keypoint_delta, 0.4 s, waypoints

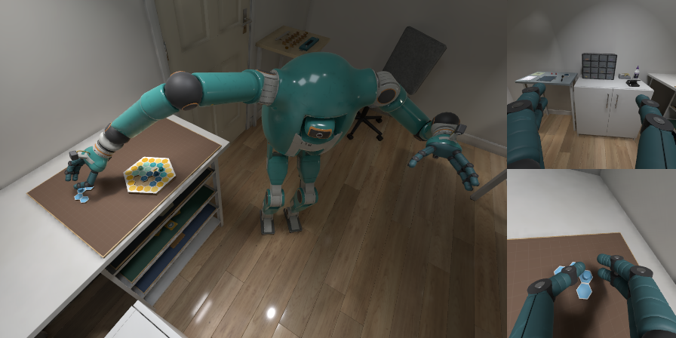R -564 668 490, -70 61 -38, -64 -30 71, 17, tips 0 -18 146, 12 16 147, -12 16 146. L 548 485 423, -47 7 -88, -88 3 48, 126, tips 0 75 145, 12 -74 147, -12 -74 147. Base. Camera 1596, 4 76 65, 100 -5 0

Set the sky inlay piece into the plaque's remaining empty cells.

R500533497498500503498499503t500500500i500500500m500500500 L500500500 B500500500
